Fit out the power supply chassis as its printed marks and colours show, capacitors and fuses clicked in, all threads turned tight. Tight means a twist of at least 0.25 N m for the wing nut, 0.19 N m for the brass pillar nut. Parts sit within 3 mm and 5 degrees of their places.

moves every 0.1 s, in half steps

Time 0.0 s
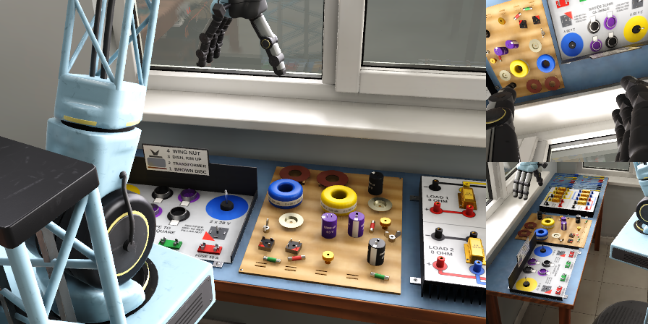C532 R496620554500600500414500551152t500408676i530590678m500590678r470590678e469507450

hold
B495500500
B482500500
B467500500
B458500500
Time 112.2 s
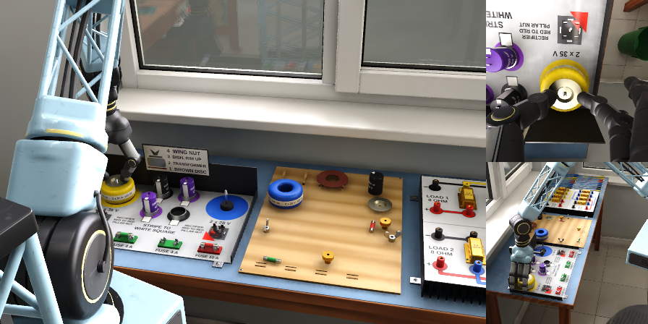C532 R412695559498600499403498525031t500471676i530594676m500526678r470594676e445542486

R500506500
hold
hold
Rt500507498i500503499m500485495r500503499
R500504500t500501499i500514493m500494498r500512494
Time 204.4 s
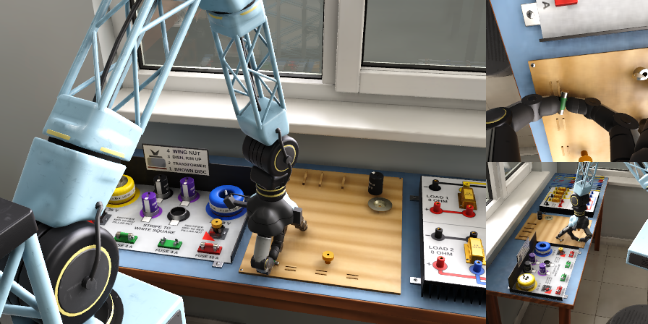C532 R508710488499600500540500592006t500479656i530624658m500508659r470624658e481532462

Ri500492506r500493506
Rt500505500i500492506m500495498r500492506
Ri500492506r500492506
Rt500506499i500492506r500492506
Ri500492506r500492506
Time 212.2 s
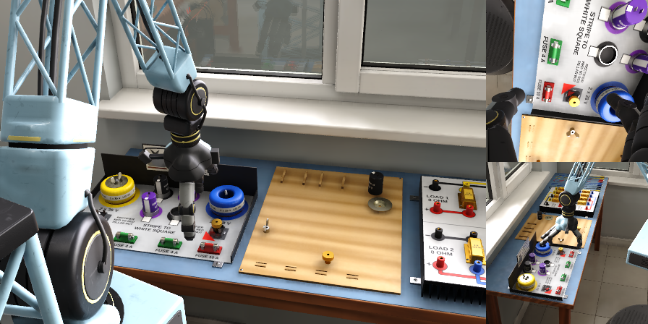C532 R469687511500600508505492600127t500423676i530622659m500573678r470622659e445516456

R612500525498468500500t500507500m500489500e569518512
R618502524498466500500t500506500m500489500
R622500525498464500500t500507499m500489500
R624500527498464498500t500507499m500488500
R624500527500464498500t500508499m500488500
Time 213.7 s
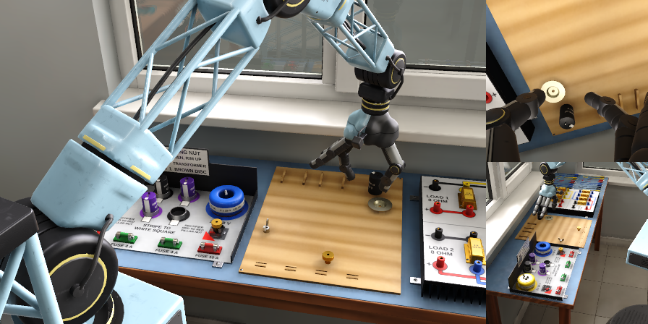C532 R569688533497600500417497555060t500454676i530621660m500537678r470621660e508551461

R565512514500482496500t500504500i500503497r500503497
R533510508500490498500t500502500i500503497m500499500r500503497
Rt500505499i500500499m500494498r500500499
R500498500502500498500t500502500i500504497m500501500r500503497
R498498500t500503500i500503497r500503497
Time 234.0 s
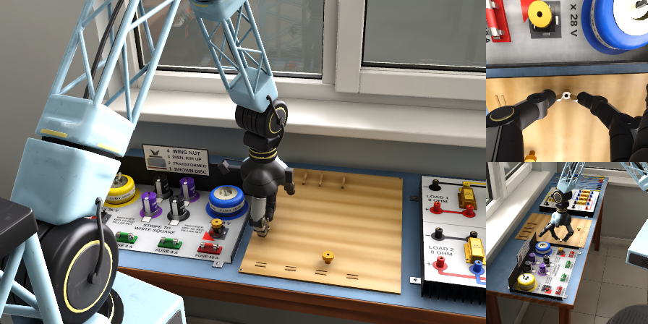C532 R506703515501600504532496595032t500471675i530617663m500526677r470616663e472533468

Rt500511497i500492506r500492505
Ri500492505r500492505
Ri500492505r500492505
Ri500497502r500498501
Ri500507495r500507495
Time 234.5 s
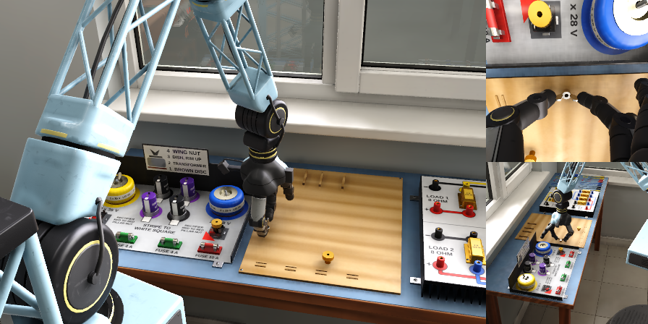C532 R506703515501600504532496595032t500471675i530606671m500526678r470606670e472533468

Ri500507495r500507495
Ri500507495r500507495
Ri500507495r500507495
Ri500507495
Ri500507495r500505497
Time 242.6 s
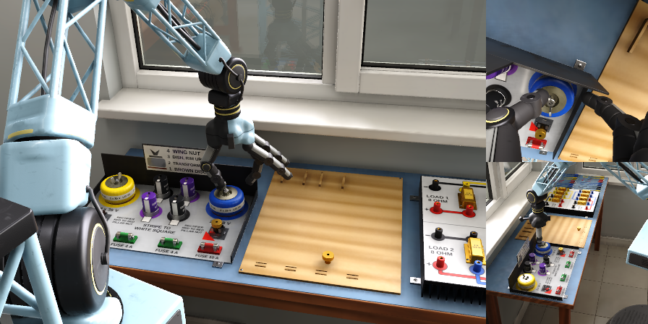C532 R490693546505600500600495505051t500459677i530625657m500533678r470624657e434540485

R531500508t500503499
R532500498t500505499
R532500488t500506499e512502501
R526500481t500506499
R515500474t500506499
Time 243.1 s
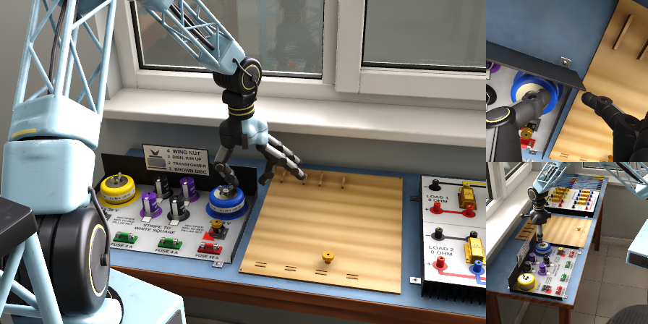C532 R497693544505600501600495504047t500463676i530625657m500533678r470624657e438541486

R508500469
R500500470t500503500
R489500473
R479500477
R472500483t500498500
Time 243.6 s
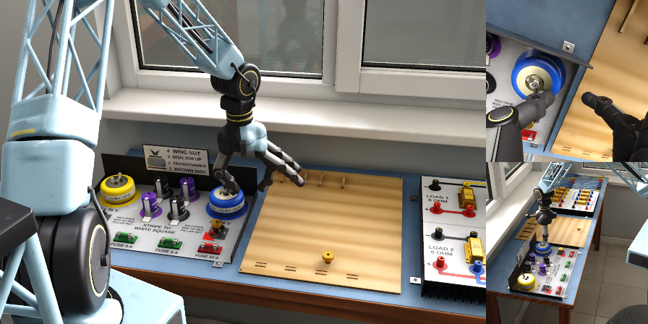C532 R495693537505600501600495504041t500469675i530625657m500533678r470624657e439538483

R469500492t500496501
R468502500t500495501
R469502510t500494501
R474500517t500493501
R482500514t500493501
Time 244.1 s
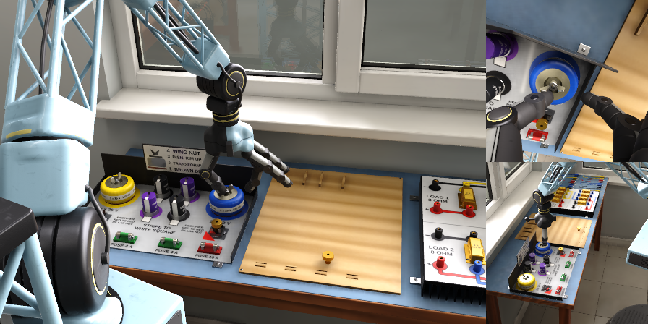C532 R488693538505600501600495505044t500466676i530625657m500533678r470624657e434537482

Rt500494501
hold
hold
R498500514
R495500526
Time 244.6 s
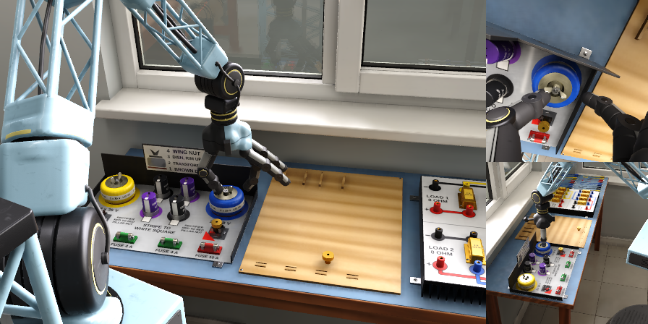C532 R487693540505600501600495505048t500462676i530625657m500533678r470624657e433538483

R500500530t500499500
R511500529t500501500
R521500523
R526500517t500503500
R531500508t500504499
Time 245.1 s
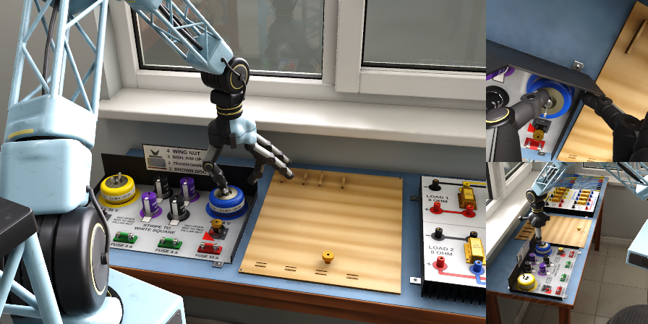C532 R491693546505600500600495505050t500460677i530625657m500533678r470624657e434541486

R532500500t500505499
R531500492t500506499
R526500483t500506499
R519500474
R509500471t500504499
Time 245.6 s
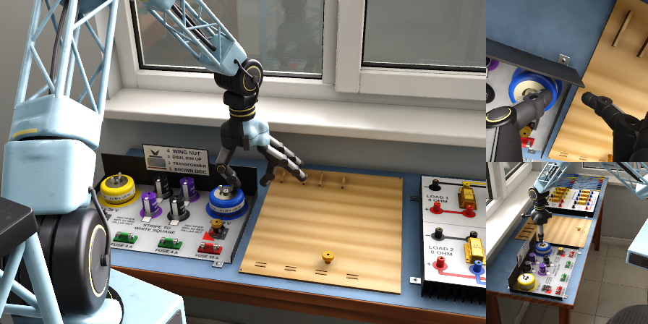C532 R498693543505600501600495504044t500466675i530625657m500533678r470624657e439541485

R500500470
R491500471t500501500
R481500476t500499501
R474502481t500497501
R469502490t500496501
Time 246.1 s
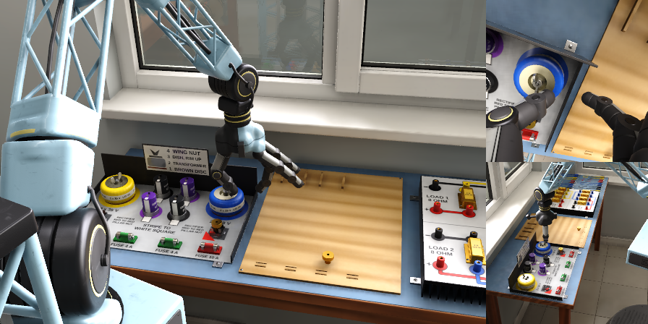C532 R494693536505600501600495504041t500469675i530625657m500533678r470624657e439537482

R468500498t500495501
R469500508t500494501
R472500517t500493501
R479500526t500493501
R486500531t500494501
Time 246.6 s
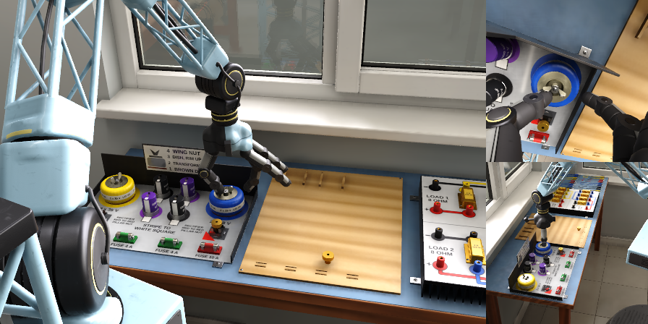C532 R487693540505600500600495505046t500464676i530625657m500533678r470624657e434537482

R496500532t500495501
R509500529
R519500526t500499500
R526500519t500502500
R531500512t500503500
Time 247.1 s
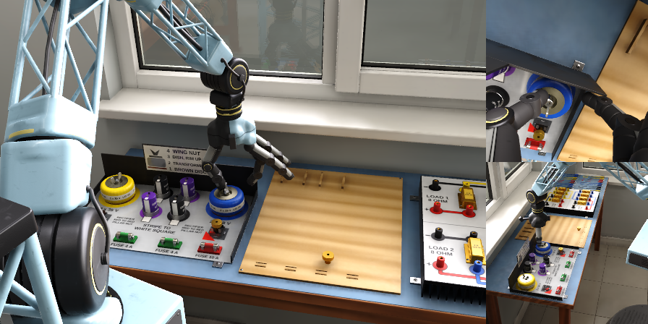C532 R491693546505600500600495505051t500459677i530625657m500533678r470624657e435541486

R532500504t500505500
R531500494t500506499
R528500483t500507499
R521500476e507496495
R513500471t500506499
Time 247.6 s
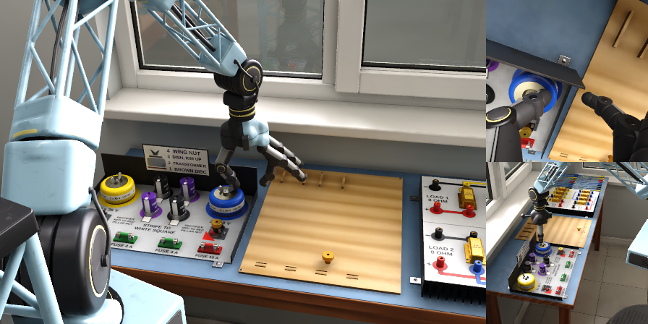C532 R498694543505600501600495504046t500464676i530625657m500533678r470624657e439541486

R502500470
R493500471
R483500476
R476500481t500498500
R471500489t500497500
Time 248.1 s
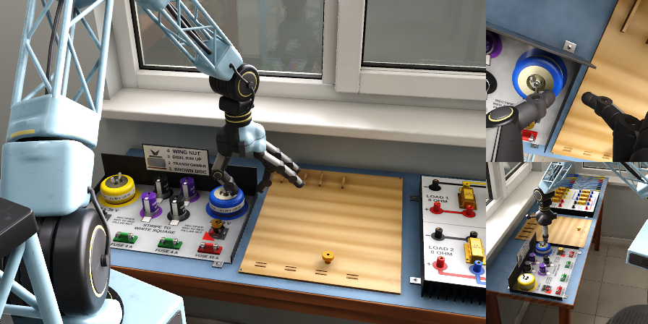C532 R495693537505600501600495504041t500469675i530625657m500533678r470624657e438538483

R466500494t500495501
R467500506t500494501
R470500515t500493501
R475502523t500492501
R482502530t500491502
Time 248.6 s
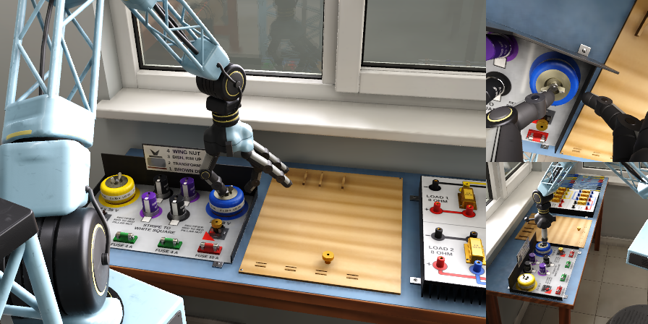C532 R488694538505600500600495505042t500468675i530625657m500533678r470624657e434538482

R492500535t500491502
R501498538t500492502
R504500531t500495501
R504500519t500500499
R497500508502492498500t500505499
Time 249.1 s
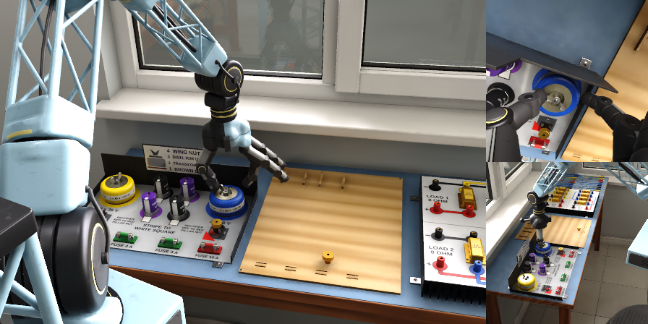C532 R487694544505600500600495506054t500456677i530625657m500533678r470624657e433540485

R489498505502478500500t500507499
R483500490500462502500t500507499
R481502474500454504500t500506499
R487500476500468502500t500503500
Rt500502500
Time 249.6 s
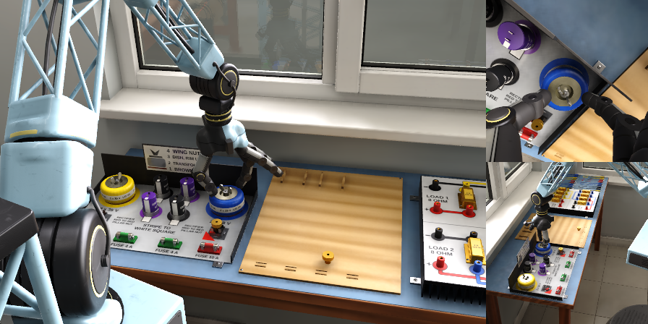C532 R483694541504600502593496536046t500464676i530625657m500533678r470624657e437536481

hold
hold
R500500500500506502500t500502500m500498500
R500500500500510500500t500505500m500495500
R500502500500512500500t500508500m500492500
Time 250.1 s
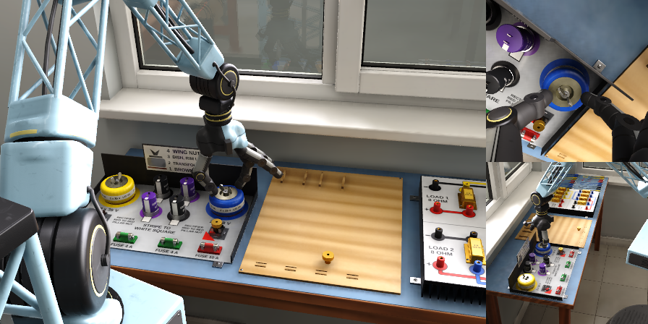C532 R483694541503600502595496531041t500467676i530625657m500531678r470624657e437536481

R500500500500512500500t500511500m500490500
R502500500500512500500t500512500m500489500
R500500500500512500500t500502500m500498500
R500500500500510500500t500504499i500496504m500494498r500496504
R500500500500510500500t500504499i500493506m500494498r500494505
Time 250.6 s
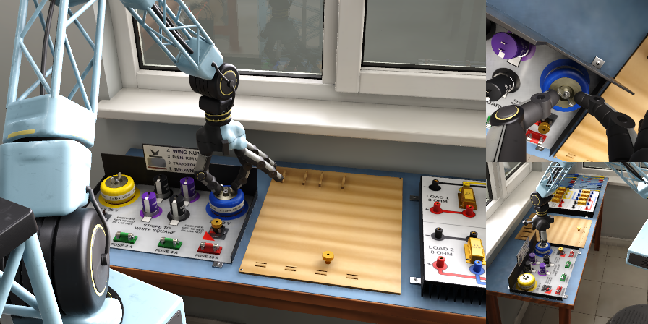C532 R483694541503600501598497520021t500476676i530623659m500520677r470623658e435537482

Ri500493506r500493506
Ri500493506r500492506
Ri500493505m500498500r500492506
Rt500502500i500495503m500498500r500492506
Rr500492505
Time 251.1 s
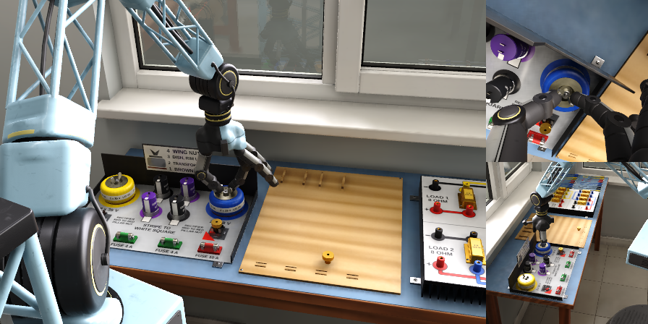C532 R483694541503600501598497519012t500479675i530612667m500515676r470611667e435537482

R502500500500512500500t500508498i500497502m500491497r500495503
R502500500500536500500t500514494i500493504m500481491r500496503
R500500500500554500500t500512495i500492505m500486494r500493504
R500498500500560498500t500514495i500492505m500484494r500492504
R500498500500562498500t500514495i500492505m500483493r500494503
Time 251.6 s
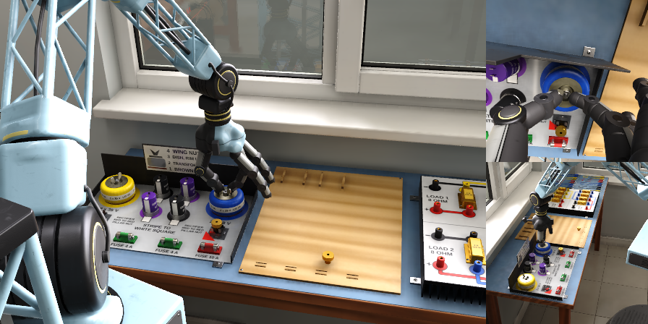C532 R483694541504600500598496479009t500481675i530604672m500513676r470601673e429539484

R502498500500562500500t500515494i500492504m500481491r500494503e460520515
R502498500500562500500r500495502
R502500500500562498500t500513495m500484493r500495502
R502500500500562498500t500511496i500497501m500486494
R502498500500562500500m500487495
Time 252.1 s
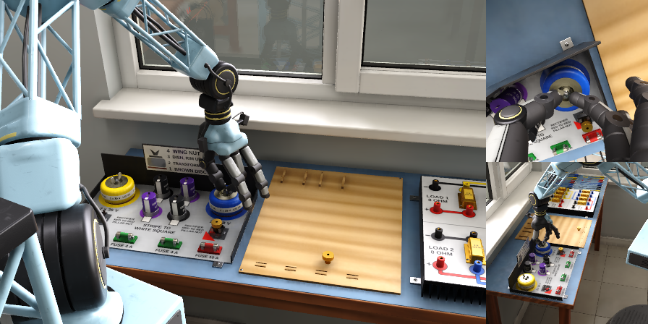C532 R483694541503600498571496430010t500481675i530596676m500513676r470595676e419544487

R502500500500550500500t500510496m500488495
R502500500500528500500t500509496
Rt500509497m500489496
Rt500508497
hold
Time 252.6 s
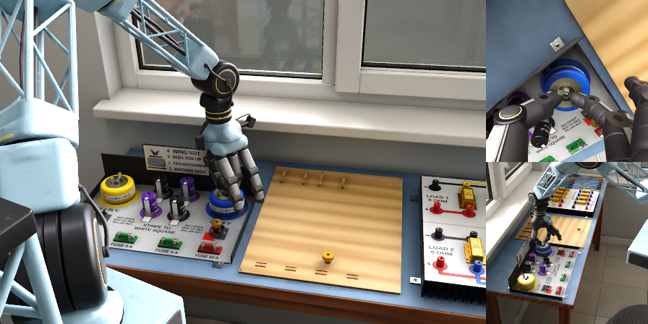C532 R483694541502600497558496419010t500481675i530595676m500514677r470595676e417546489

hold
R502500498500520500500
R502500498500534498500
R502500500500526498500m500490496
hold
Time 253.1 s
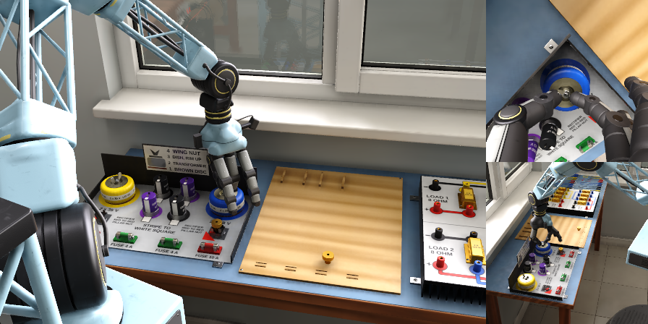C532 R483694541502600497545496411011t500480676i530595676m500514677r470595676e415548489

hold
R502498498500484500500t500506498m500492497
R502494498502468502500t500502499m500497499
R504478496502474502500t500499500m500501500
R509458491500482500500
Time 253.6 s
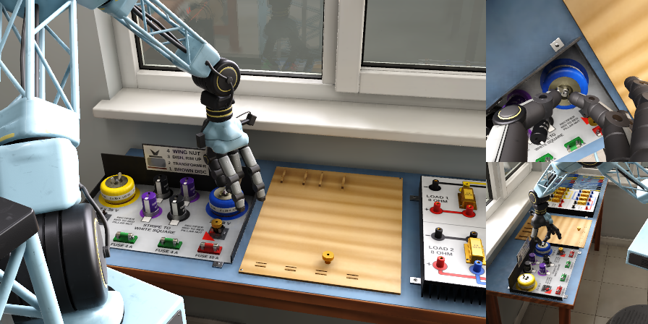C532 R483691540502600498561497421011t500479676i530595676m500514677r470595676e418545487

R527452473500462500500t500499500m500503501
R548462451500434500500t500497500i500510495m500506501r500510495
R557478442500424500500t500493500i500517491m500509501r500517491
R555492442500422500500t500491500i500517491m500512501r500517491e570462466
R555502444498422500500t500493500i500516489r500516489
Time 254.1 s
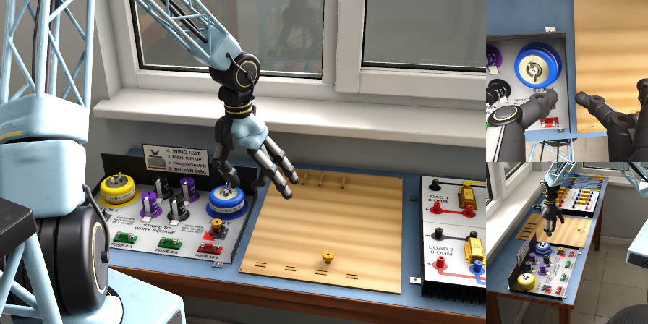C532 R496684527504600500596496472029t500473676i530611668m500524678r470611667e432532477

R555504444498424500500i500514490r500514490
R555502444500424502500i500511491r500511491
R555502444500424502500
R555504446500426500500i500503497
R553504448500428500500
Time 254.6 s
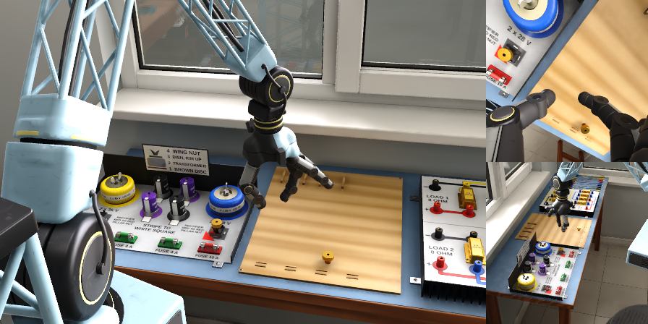C532 R511686512503600502590496542035t500470676i530624657m500528678r470624657e454525467

R551502448500428500500r500501499
R553504448500428500500
R553502448500430500500
R551504448500430502500
R551504448500430502500
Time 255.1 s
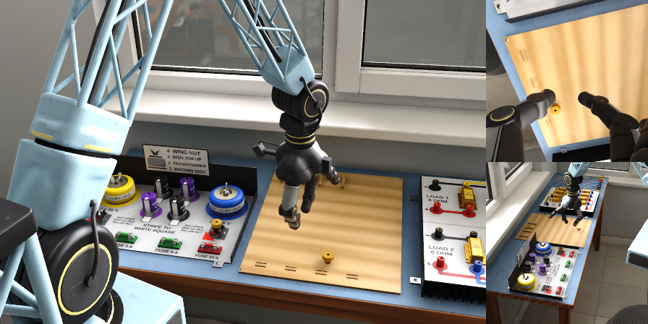C532 R526687498501600504543496590035t500470676i530624657m500528678r470625657e474523454

R553504448500430500500e560500455
R553504448500428500500e558502454
R544508455500438500500
R534514466500454500500
R520512480500472500500
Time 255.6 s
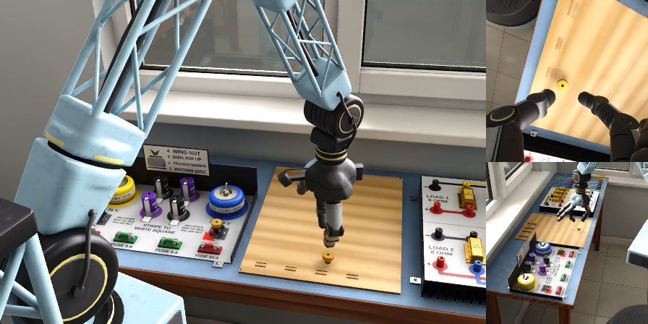C532 R537689487499600504489496599035t500470676i530624657m500528678r470625657e489523443

hold
R500500498500498500500
hold
hold
R500516500
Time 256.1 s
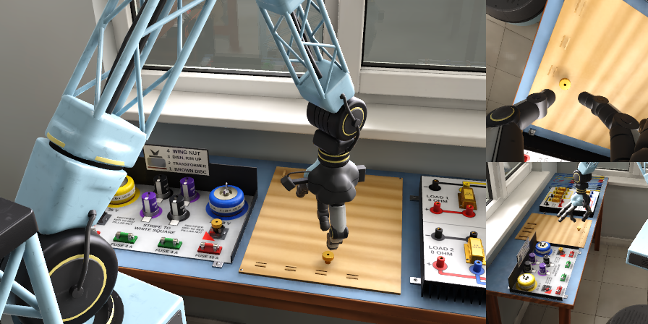C532 R538690486499600504486496599035t500470676i530624657m500528678r470625657e491524442

R500534498
R500546498
R500550498
R498546500
R500536500
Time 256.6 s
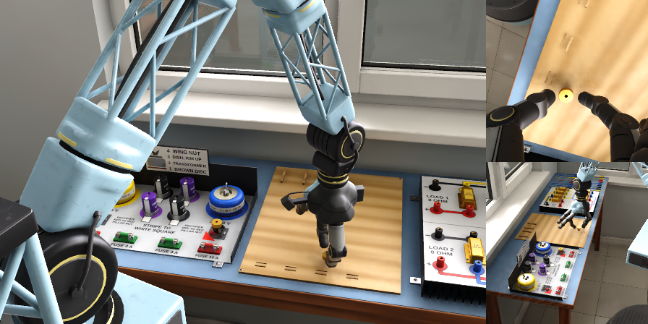C532 R538702486499600503486497599035t500470676i530624657m500528678r470625657e497531447

R500518500
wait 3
R500500500
Rt500503500m500496500
Rt500507500m500493500
Rt500510500m500490500
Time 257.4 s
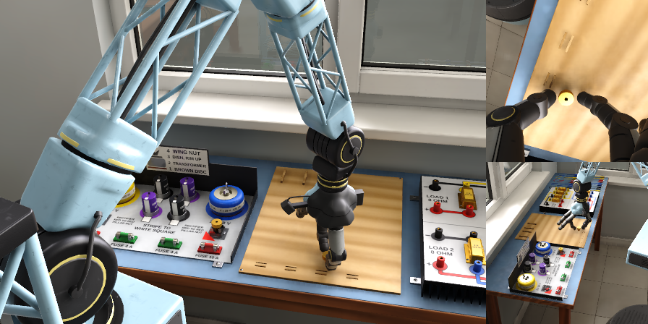C532 R538703486499600504486496599030t500472676i530624657m500525678r470625657e498532448

Rt500511500m500493500
Rt500504499i500499501m500492498r500498502
Rt500509496i500495504m500482492r500495505
Rt500515492i500493506m500471486r500493506
Rt500517492i500492506r500492506
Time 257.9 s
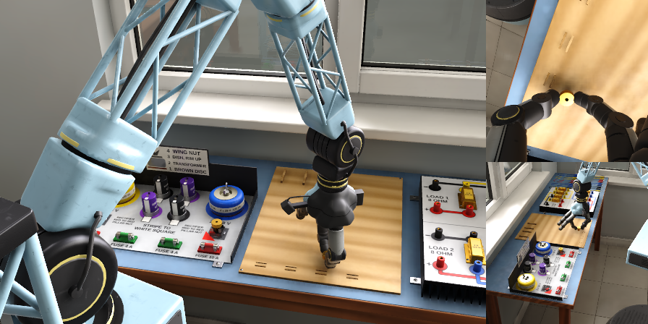C532 R538703486499600504486496599018t500477675i530621660m500519677r470621660e498532448

R498488500t500519493i500492506m500473488r500492506
R496466502500498500500t500518493i500492506r500492506
R473450511500486500500i500492505r500492505
R437450523500464500500i500492505r500492505
R405464535500446500500i500492505r500492505
